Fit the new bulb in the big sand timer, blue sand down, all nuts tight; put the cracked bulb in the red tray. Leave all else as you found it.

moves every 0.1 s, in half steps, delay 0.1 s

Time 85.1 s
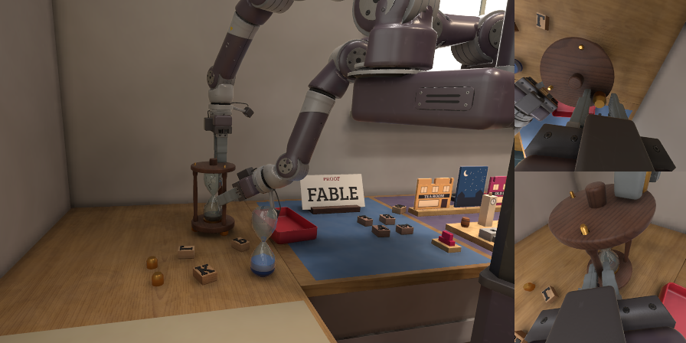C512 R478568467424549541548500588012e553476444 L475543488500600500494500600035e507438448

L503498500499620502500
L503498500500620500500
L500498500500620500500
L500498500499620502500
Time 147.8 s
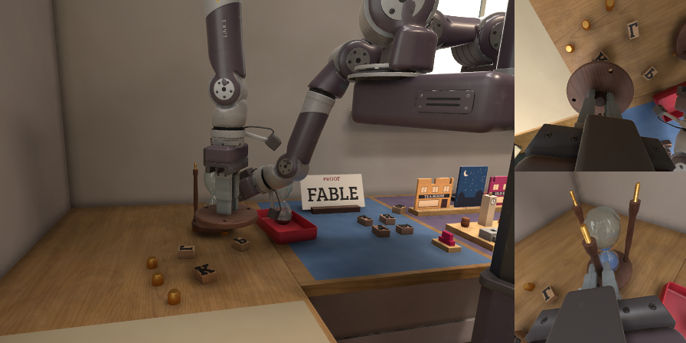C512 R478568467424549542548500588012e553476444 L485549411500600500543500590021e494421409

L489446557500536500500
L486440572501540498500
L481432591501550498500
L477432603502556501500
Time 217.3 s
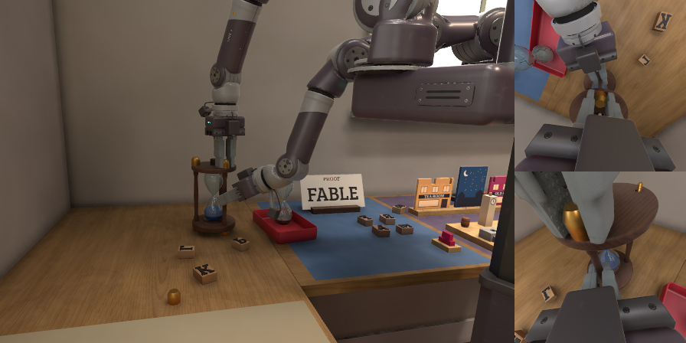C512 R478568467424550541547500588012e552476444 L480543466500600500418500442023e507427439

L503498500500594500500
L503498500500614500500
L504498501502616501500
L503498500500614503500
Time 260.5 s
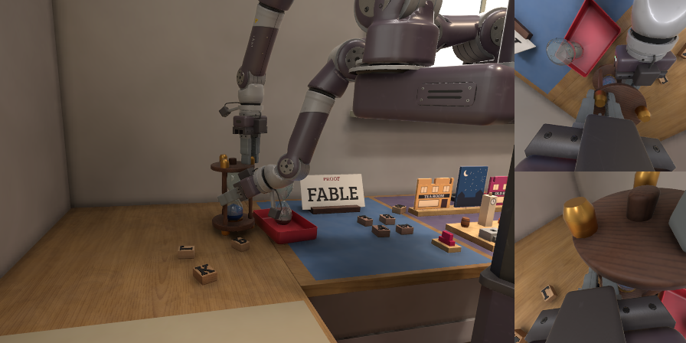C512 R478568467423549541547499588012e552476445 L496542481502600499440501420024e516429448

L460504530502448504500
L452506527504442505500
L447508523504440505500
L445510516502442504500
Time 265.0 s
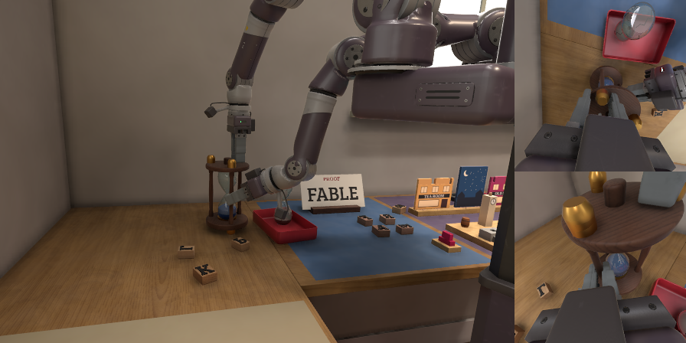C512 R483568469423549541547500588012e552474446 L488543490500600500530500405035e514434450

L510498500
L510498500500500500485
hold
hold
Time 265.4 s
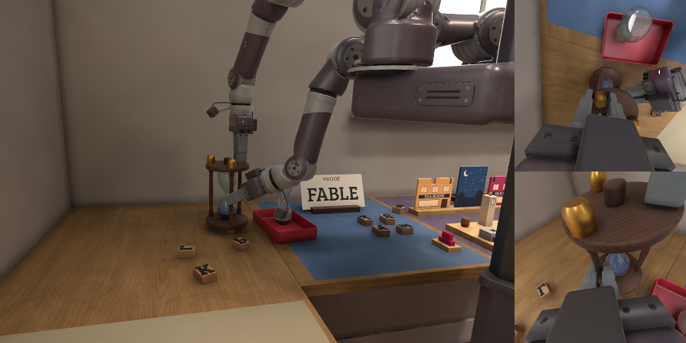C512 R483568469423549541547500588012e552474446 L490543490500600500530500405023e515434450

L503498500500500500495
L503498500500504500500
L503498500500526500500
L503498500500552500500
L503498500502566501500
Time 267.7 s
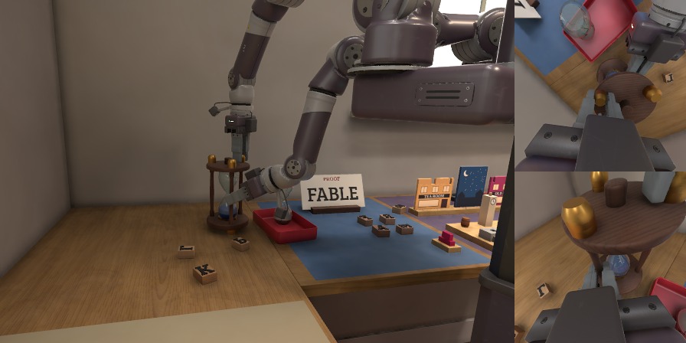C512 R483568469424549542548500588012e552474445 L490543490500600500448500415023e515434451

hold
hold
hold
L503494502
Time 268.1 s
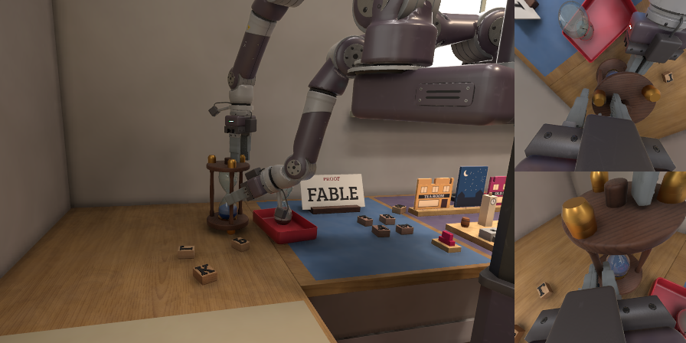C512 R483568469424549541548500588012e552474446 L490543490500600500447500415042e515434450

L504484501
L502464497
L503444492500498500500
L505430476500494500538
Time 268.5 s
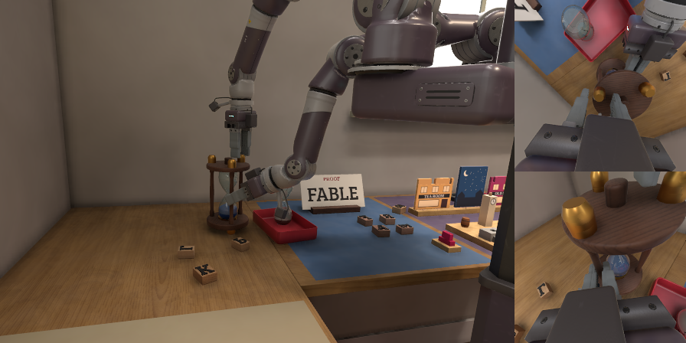C512 R483568469423549541547500588012e552474446 L490536489500600500447500415042e516428449

L508426453500486500500
L510432440500482500500
L510442440500480500500
L509458449498484499500
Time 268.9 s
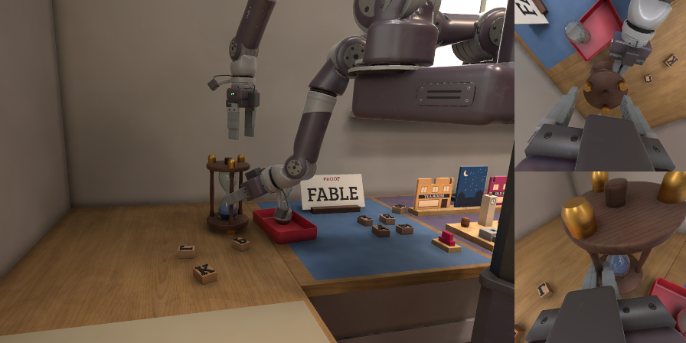C512 R483568469423549541547500588012e552474446 L491522478500600501458501409080e519413439

L505474466498490499500
L505486484
L503492492497498500500
hold
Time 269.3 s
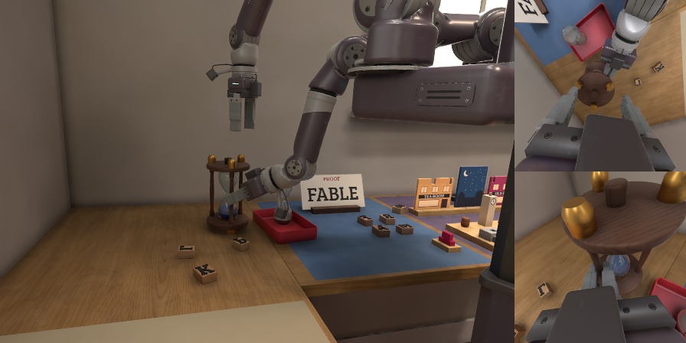C512 R483568469423549541547500588012e552474446 L491518473500600501462501407080e520409435

hold
hold
R500496503
R498492506
R490490513500498500500
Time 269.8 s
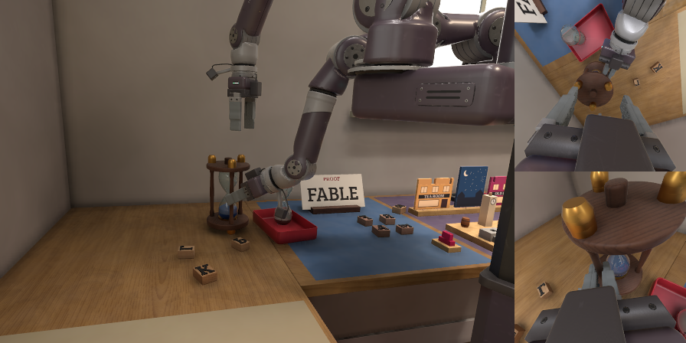C512 R483568469423550541547501588012e552474446 L491518473500600500462500407080e520410435

R483490520502496501500
R482490517502494501500
R490490510
R498488503 L504496498
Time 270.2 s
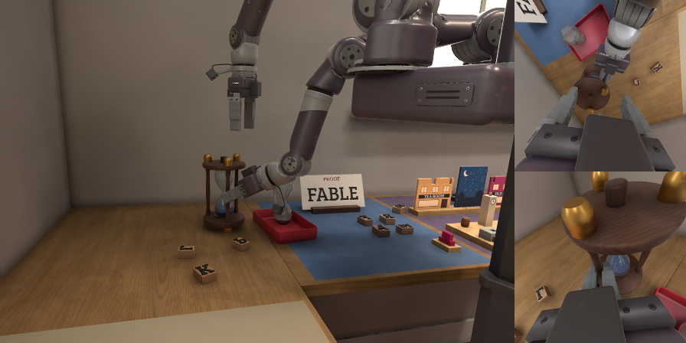C512 R480568473422551537544501590012e552474450 L491518473500600500462500407080e520409435

hold
R503490500505500504500
hold
hold
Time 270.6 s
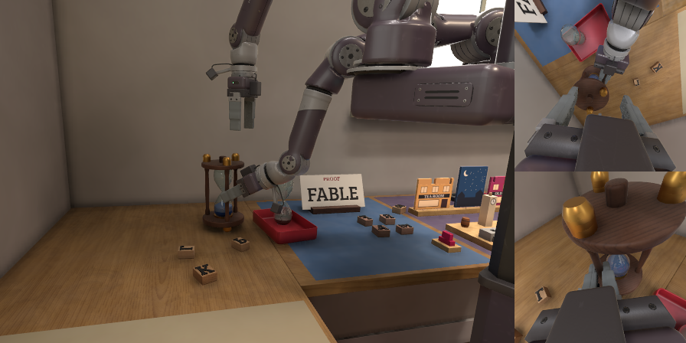C512 R479567473422551537544501590012e552473450 L491518473500600500462500407080e520409435

R495492506506498502500
R488492513506494502500
R476492525503490502500
R468490536503490502500
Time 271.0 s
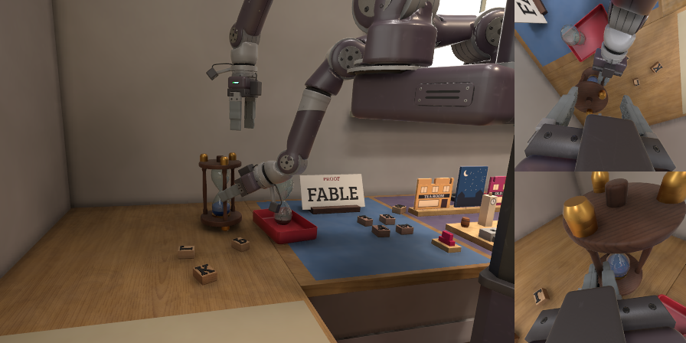C512 R476567476421551534540501592012e552475454 L492518473500600500462500407080e520409435

R467492540503488502500
R469492537503490502500
R479496527503494502500
R491498516
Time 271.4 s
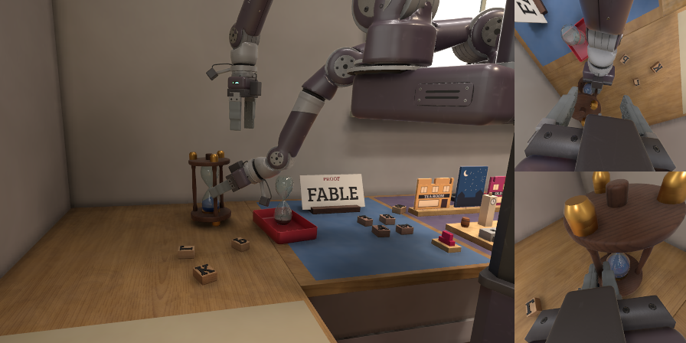C512 R469567483418551527532501595012e553479461 L491518473500600500462500407080e520409435

R500498507
R502498504504500501500
hold
hold
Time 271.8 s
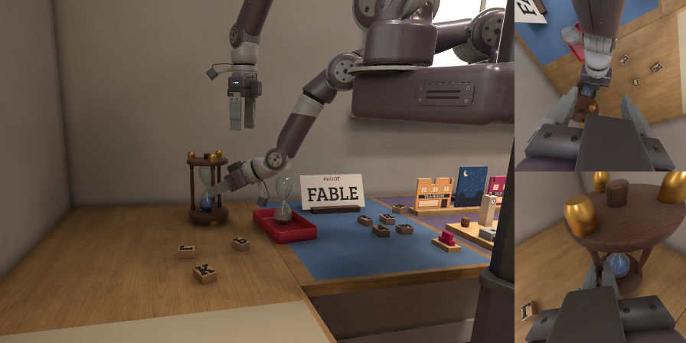C512 R468568484417549527532501595012e554480461 L491518473500600500462500407080e520409435

hold
hold
R504500501501500498524
hold
R506502499
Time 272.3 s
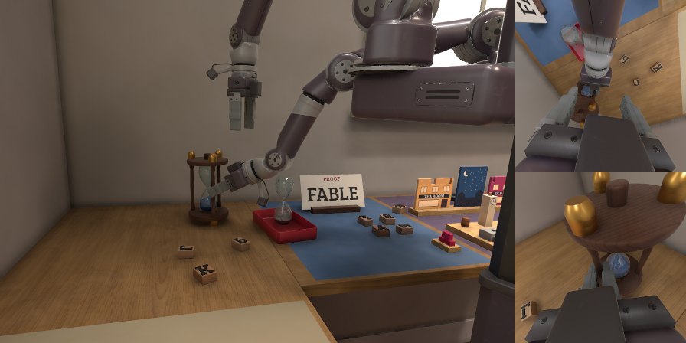C512 R468567484417549527532501595027e554480461 L492518473500600500462500407080e520409435

R507500498
R512494497
R522488494
R537480488
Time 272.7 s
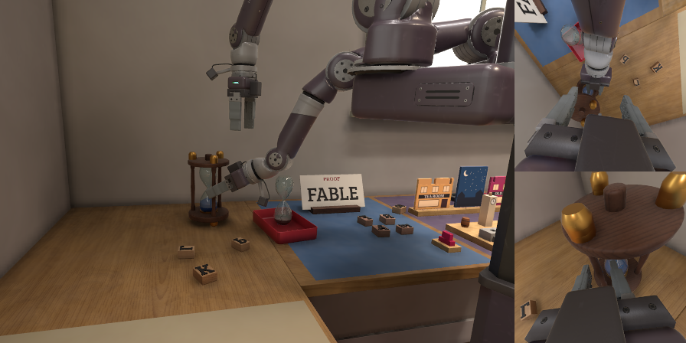C512 R469567484418550528532500595036e553478461 L491518473500600500462500407080e520409435

R548470483500500500524
R554464478
R555460474
R552458471
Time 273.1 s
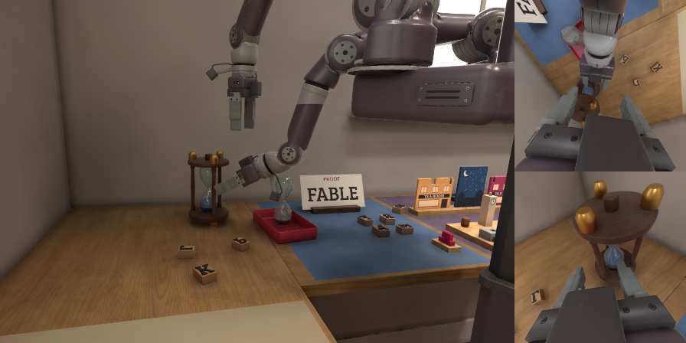C512 R479561480418550527532500595060e552465459 L491518473500600500462500407080e520409435

R546462472
R534472478
R521484486
R510490493
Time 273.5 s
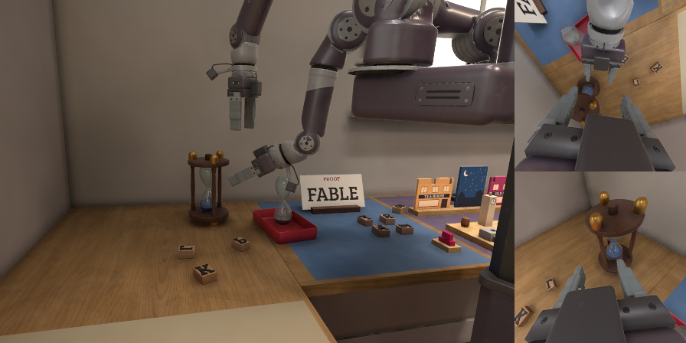C512 R487554474418550527532500595060e552457456 L492518473500600500462500407080e520409435

hold
hold
hold
hold
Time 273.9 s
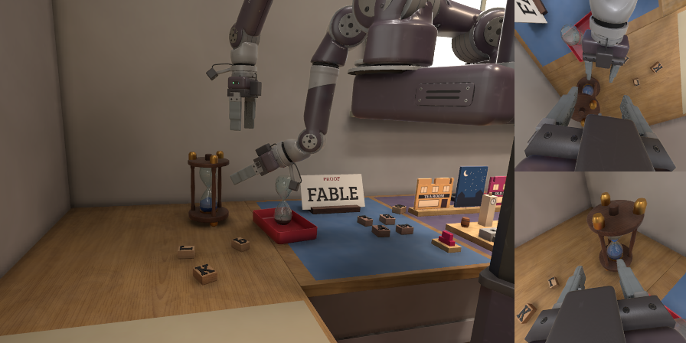C512 R488553474418550527532500595060e553456456 L491518473500600500462500407080e520409435

hold
hold
hold
hold
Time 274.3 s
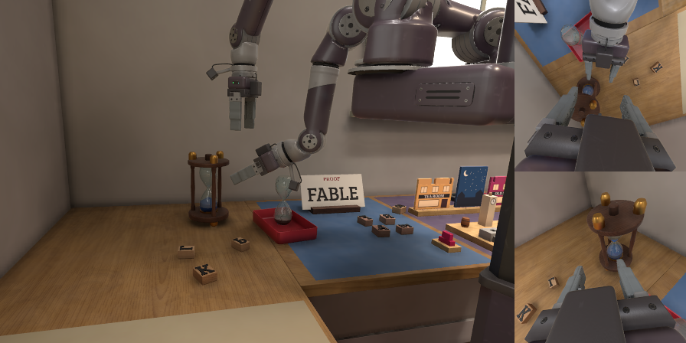C512 R488553474418550527532500595060e553456456 L491518473500600500462500407080e520409435

hold
hold
hold
hold
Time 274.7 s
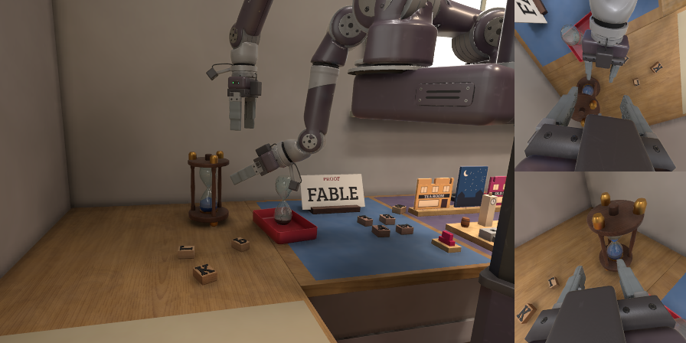C512 R488553474418550527532500595060e552456456 L491518473500600500462500407080e520409435

done
